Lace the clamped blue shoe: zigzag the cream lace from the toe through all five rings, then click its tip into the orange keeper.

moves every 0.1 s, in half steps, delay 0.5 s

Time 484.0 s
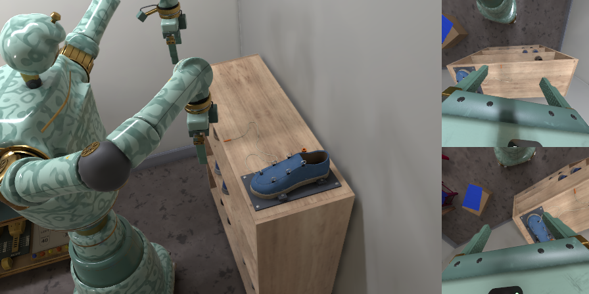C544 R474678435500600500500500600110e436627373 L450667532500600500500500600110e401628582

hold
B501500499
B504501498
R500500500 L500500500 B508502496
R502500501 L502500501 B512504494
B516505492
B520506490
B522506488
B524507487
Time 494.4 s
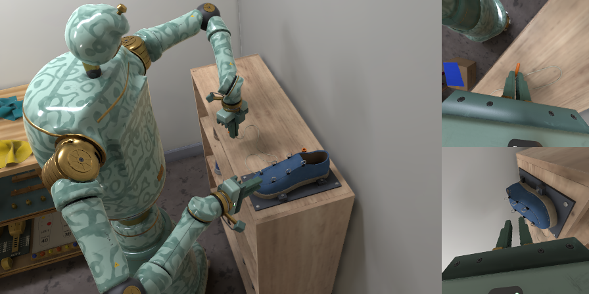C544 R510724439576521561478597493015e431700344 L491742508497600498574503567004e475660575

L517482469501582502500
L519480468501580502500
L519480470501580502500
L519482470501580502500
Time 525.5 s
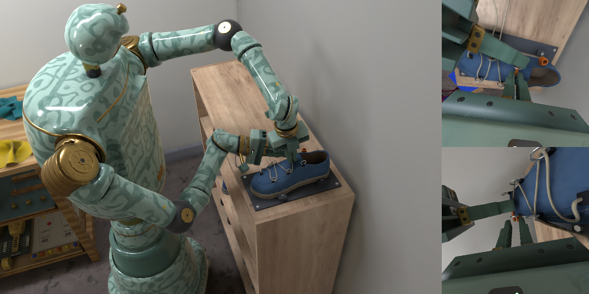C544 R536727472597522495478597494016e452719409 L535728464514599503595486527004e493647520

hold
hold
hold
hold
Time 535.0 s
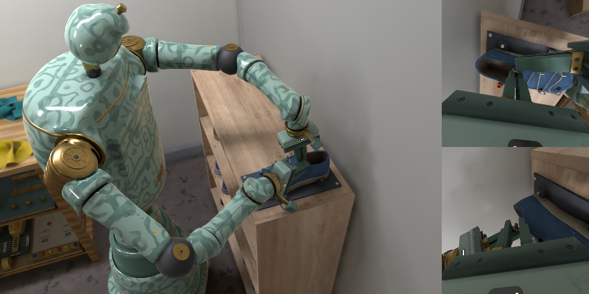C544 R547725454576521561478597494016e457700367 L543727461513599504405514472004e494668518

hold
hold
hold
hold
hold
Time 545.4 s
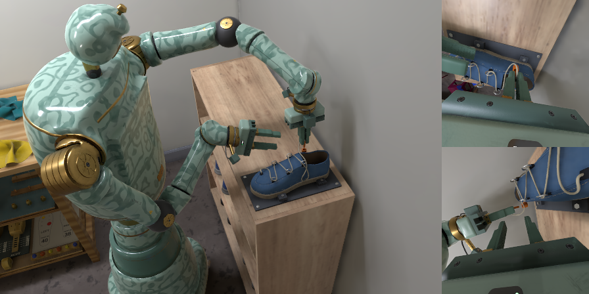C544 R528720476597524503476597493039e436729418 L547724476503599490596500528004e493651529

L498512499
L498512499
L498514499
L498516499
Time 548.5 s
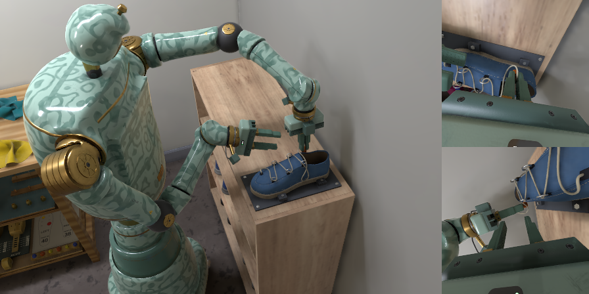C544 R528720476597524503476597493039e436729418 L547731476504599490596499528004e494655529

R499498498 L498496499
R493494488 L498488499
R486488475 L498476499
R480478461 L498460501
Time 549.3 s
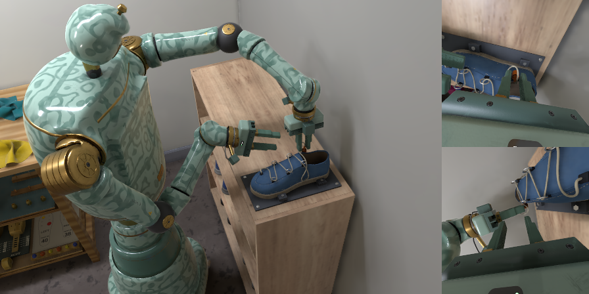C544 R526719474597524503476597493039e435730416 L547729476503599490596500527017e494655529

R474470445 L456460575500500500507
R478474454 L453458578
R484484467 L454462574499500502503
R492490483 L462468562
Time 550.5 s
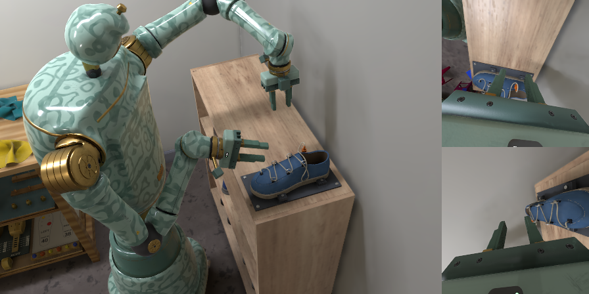C544 R516707452597524503476597493039e428734402 L531708503503599489596500527040e481639561

hold
hold
hold
hold
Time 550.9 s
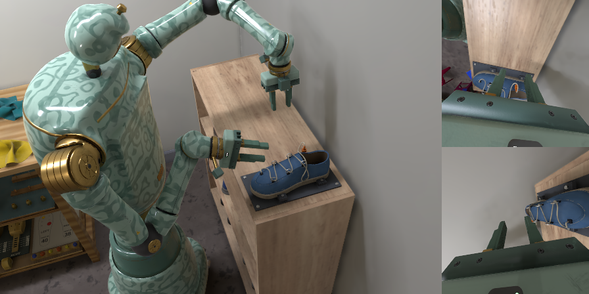C544 R516707452597524503476597493039e428734402 L531708503503599490596500527040e481639561

hold
hold
hold
hold
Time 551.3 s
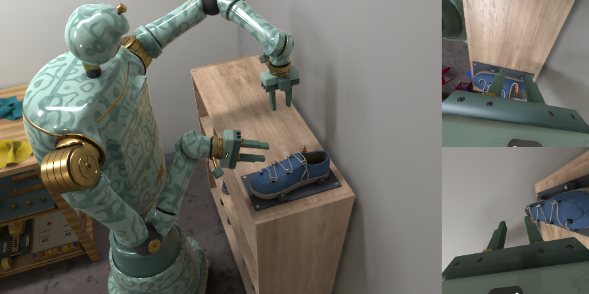C544 R516707452597524503476597493039e428734402 L531708503503599490596500527040e481639561

done
